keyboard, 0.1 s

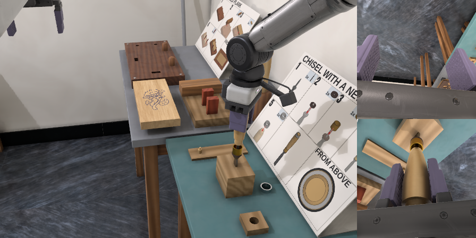R 147 427 677, 0 100 0, -48 0 -88, 31. L -321 236 771, 0 100 0, 98 0 19, 94. Camera 623, 0 53 85, 100 0 0

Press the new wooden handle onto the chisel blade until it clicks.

R> f6 x31
